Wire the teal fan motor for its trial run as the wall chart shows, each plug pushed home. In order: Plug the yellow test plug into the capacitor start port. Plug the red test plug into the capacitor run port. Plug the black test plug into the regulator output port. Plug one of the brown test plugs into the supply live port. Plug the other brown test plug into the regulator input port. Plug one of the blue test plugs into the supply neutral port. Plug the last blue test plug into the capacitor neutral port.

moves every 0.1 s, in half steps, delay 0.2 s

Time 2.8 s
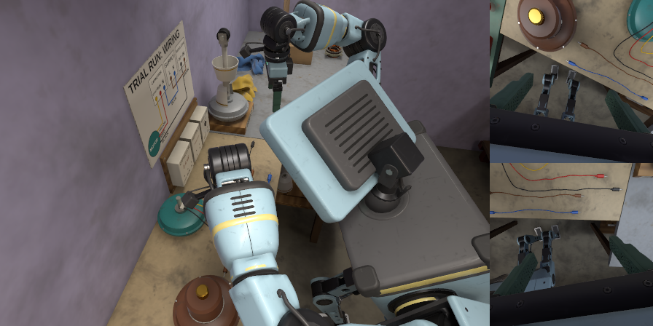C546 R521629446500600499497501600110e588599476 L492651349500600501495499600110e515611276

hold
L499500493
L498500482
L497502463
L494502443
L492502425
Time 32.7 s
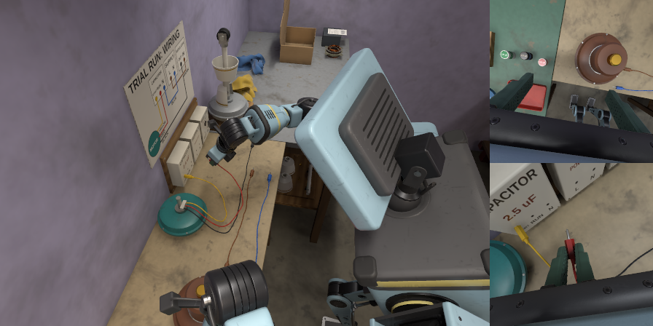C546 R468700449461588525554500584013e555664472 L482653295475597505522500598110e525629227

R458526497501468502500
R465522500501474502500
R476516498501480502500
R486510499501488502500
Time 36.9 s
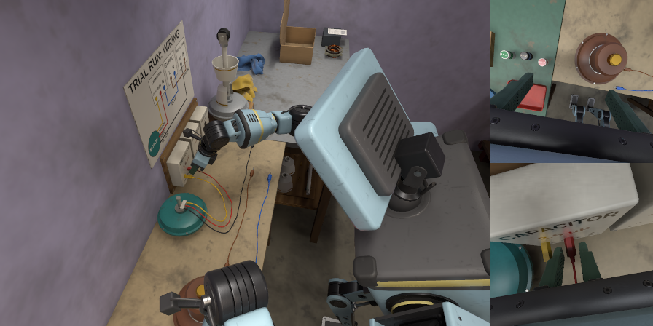C546 R450705449453587511523500597024e549666467 L482653296475597505522500598110e525629227

R539472514499514498500
R546478521499522498500
R552486527500528500500
R555490532499532498500
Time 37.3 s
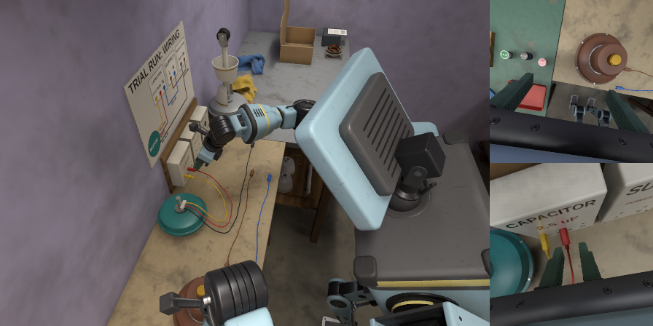C546 R458699451454588515531500595024e554663472 L482653295475597505522500598110e525629227

R555492537499536498500
R555496537499536498500
R556496538499534498500
R554498542499534498500e529492520
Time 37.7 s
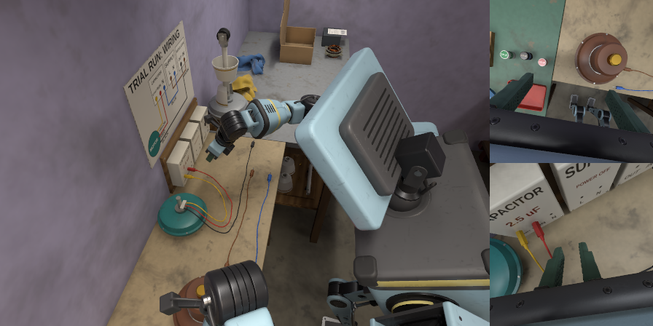C546 R470697458460588526554500584024e561663477 L482653295475597505522500598110e525629227

R551502546500536500500e528492518
R549508550500536500500e529498517
R545512555499534498500
R544516557499534498500
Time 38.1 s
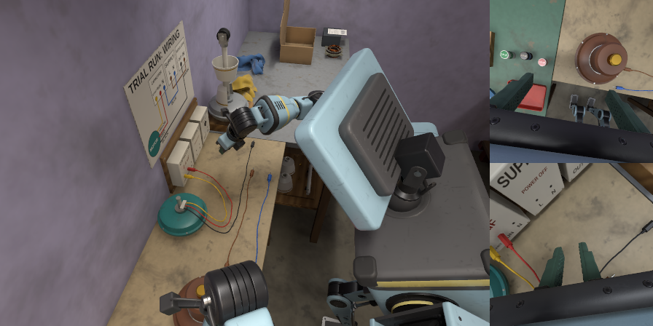C546 R482697467468588535575500566024e568662482 L482653295475597505522500598110e525629227

R543516560502536499500
R543516560502536499500
R545516559500534500500
R545516559500534500500
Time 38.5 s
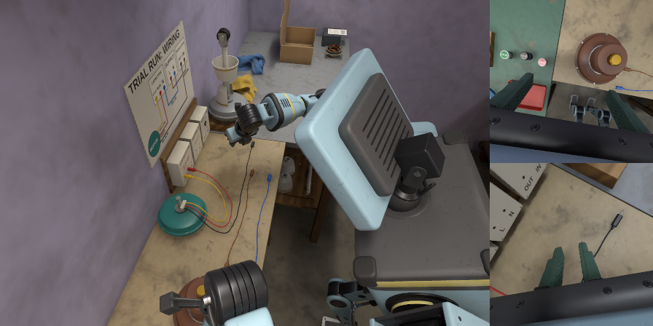C546 R492701480480588543590500544024e575663485 L482653296475597505522500598110e525629227

R544518557500536500500e528494511
R538520552500536500500
R532520546500534500500
R525526534500534500500
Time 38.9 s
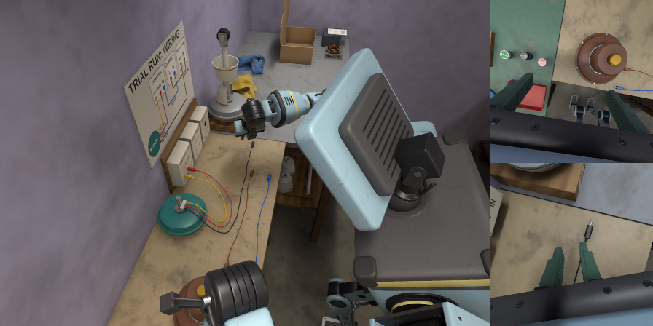C546 R502704493492588546598500518024e581662487 L482653296475597505522500598110e525629227

R515530521500534500500
R506530510502532499500
R502528503502528499500
R500522500500522500500
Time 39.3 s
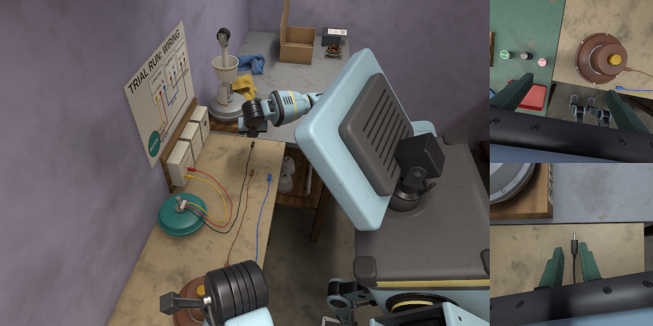C546 R507710499504588547600500492024e579665486 L482653296475597505522500598110e525629227

R499516498500514500500
R500508500500508500500
hold
hold
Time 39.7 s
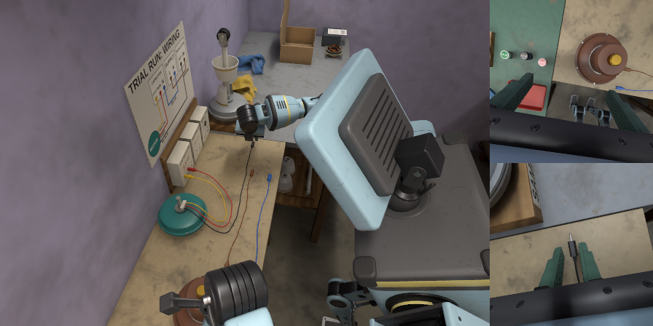C546 R507715499511588546597500477024e577667485 L482653295475597505522500598110e525629227

R500512500
R498524501
R498534501
R500536500
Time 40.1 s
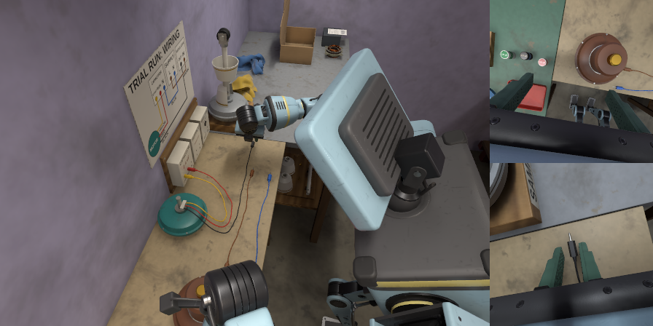C546 R507717500512588546597500476024e577668484 L482653295475597505522500598110e525629227

R500530500
R500520500
hold
R500504500
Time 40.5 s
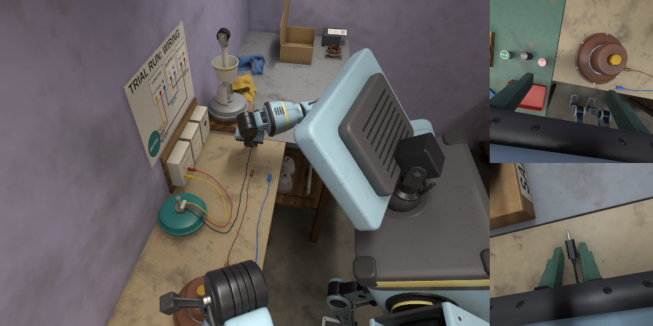C546 R507723500512588546597500476024e576670484 L482653296475597505522500598110e525629227

hold
R500504500500500500476
hold
hold
hold
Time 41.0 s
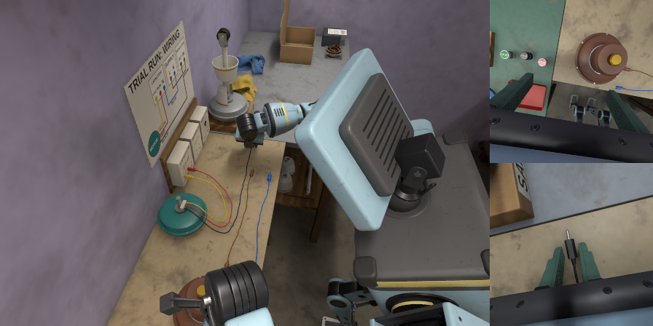C546 R507724500511588546597500476013e576671484 L482653295475597505522500598110e525629227

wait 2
R500500500498496501500
R500494500498490501500
R501482502500482500500
R501472502500474500500
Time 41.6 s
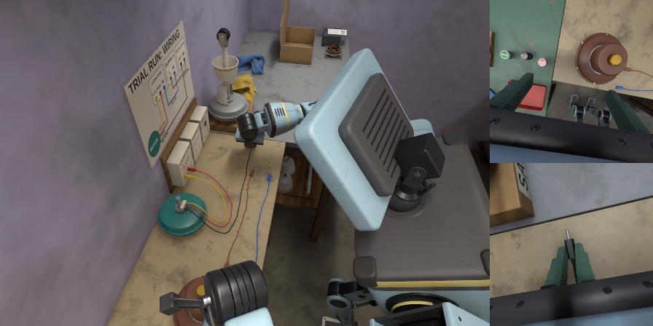C546 R507723500510588546598500478013e577670484 L482653295475597505522500598110e525629227

R500466500500468500500e524476513
R497464499500466500500
R488466500500464500500
R478470499500464500500
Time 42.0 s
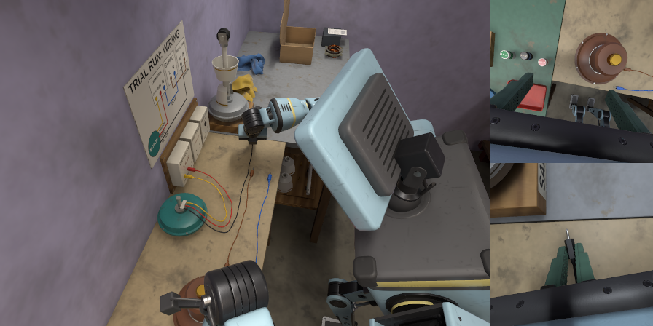C546 R507716500498588547600500503013e583666487 L482653295475597505522500598110e525629227

R467472499500464500500
R460472499500462500500
R457474498500462500500
R456476496500464500500
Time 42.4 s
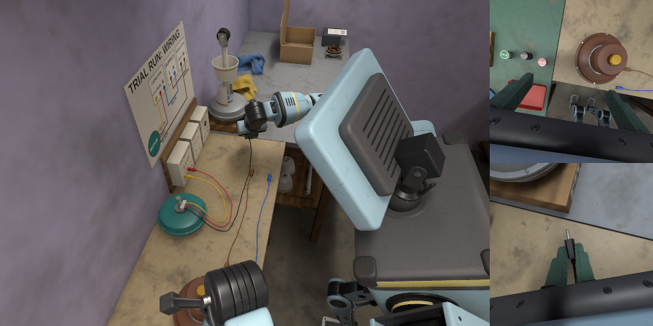C546 R500710500485588545595500531013e584664488 L482653295475597505522500598110e525629227

R456476496500464500500
R454476497500462500500
R456476496500462500500
R456476496500464500500
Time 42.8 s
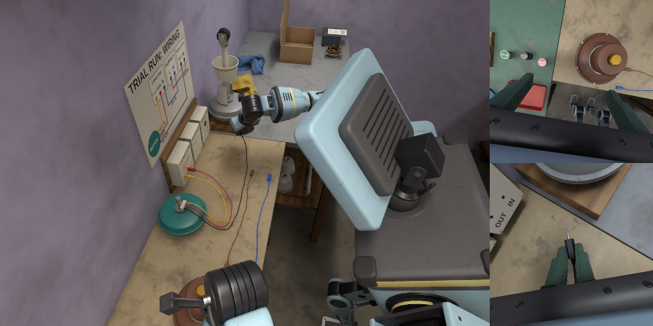C546 R490704499473588538582500557013e580663487 L482653295475597505522500598110e525629227

R457482498500464500500e482488494
R458490497503462501500
R461500498503462501500
R462512499500464500500
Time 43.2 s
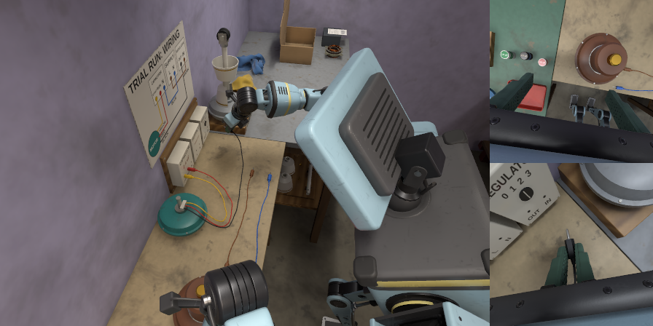C546 R480700498463588530563500578013e577661485 L482653296475597505522500598110e525629227

R463518501498464501500
R465522500501464502500
R468522501501466502500
R472518500501472502500
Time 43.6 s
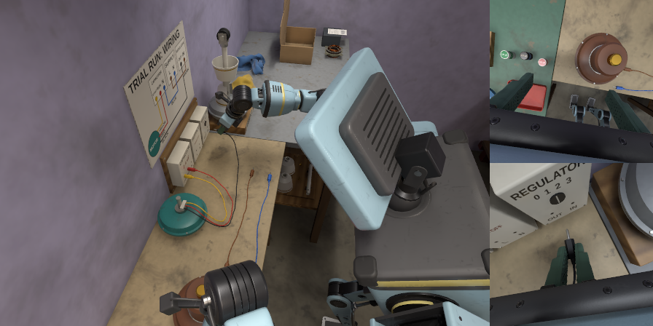C546 R472704499456588519539500592013e572663483 L482653296475597505522500598110e525629227

R481512500501480502500
R490508499500488500500
hold
hold
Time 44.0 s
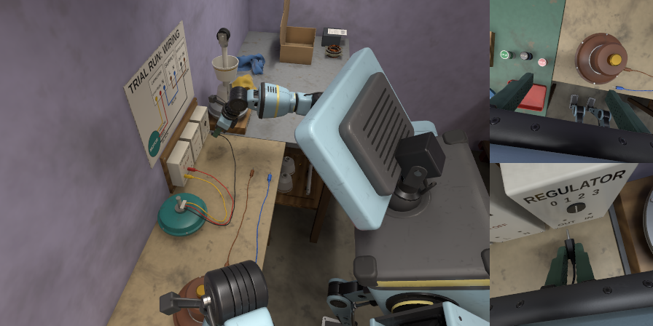C546 R468707499453587511523500597013e569665482 L482653295475597505522500598110e525629227

hold
R498500501
R494498501
R491498501500498500500
R491498501
R490498503
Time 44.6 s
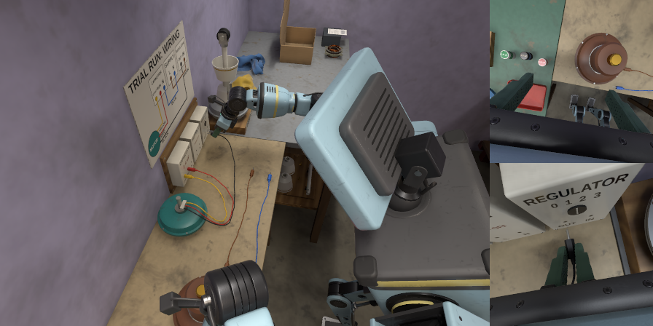C546 R467706499453587511523500597013e568664481 L482653296475597505522500598110e525629227

R490498503
R489500502
R489500502
R488500503
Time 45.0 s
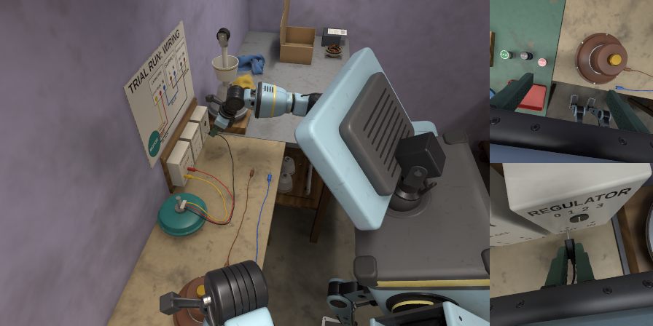C546 R465706499453587511522500598013e565664480 L482653296475597505522500598110e525629227

R487502501
R487502501
R485502502
R487502501
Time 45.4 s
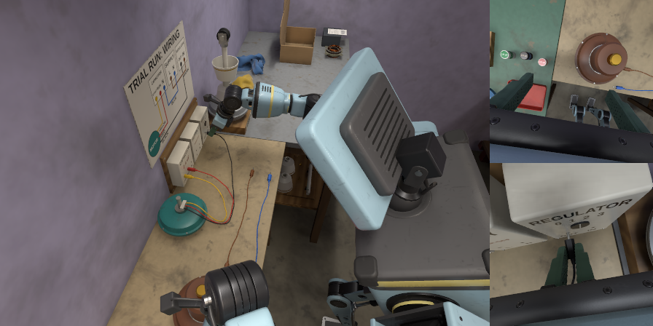C546 R463706500453588511522500597013e563664478 L482653295475597505522500598110e525629227

R483502503
R480502502
R480502502
R485502502
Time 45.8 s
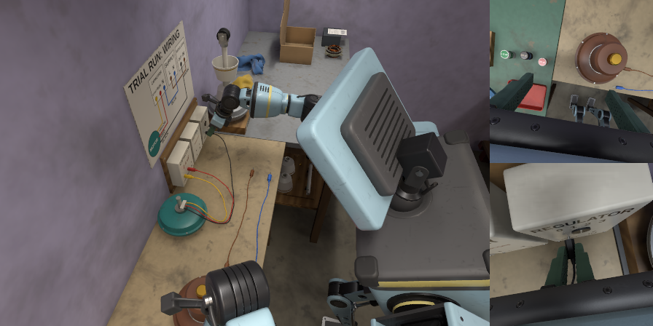C546 R461706500453588511522500598013e560664476 L483653295475597505522500598110e525629227

hold
hold
hold
R496502500
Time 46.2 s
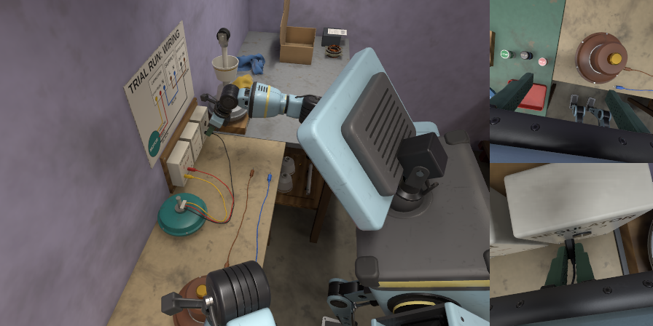C546 R461706501454588510522500598013e560664476 L483653295475597505522500598110e525629227

R502502499
R503502498
hold
hold
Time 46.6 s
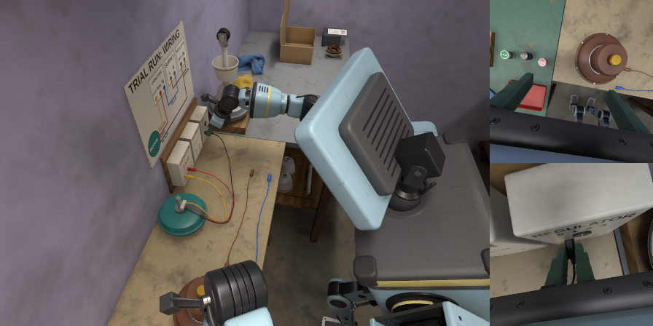C546 R461706501452587511522500597013e562664477 L482653296475597505522500598110e525629227

R501500497500500500511
hold
hold
R502500499
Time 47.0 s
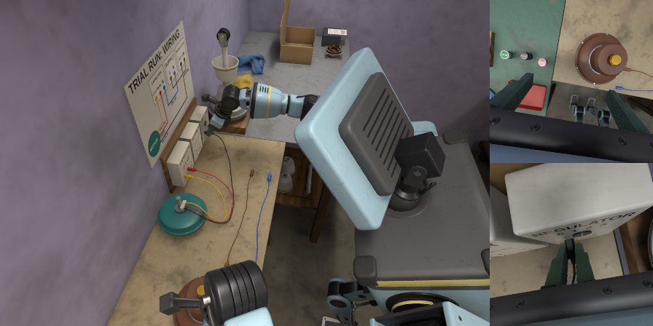C546 R461706500452587512523499597024e562664477 L482653295475597505522500598110e525629227

R502500499
R504494500
R510486497
R518476491500498500500
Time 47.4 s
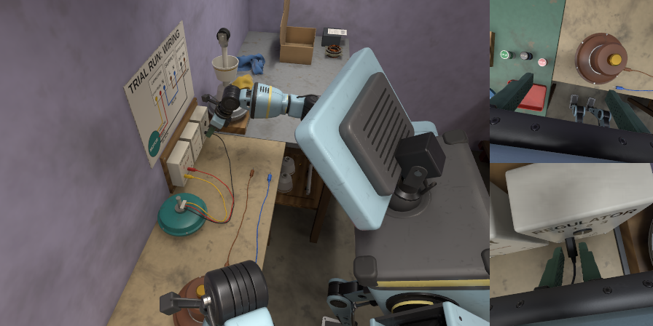C546 R462706500452587511522500597024e563664478 L482653295475597505522500598110e525629227

R527470483500494500500e530482522
R540470466499488498500
R549472449499484498500
R554478430499478498500
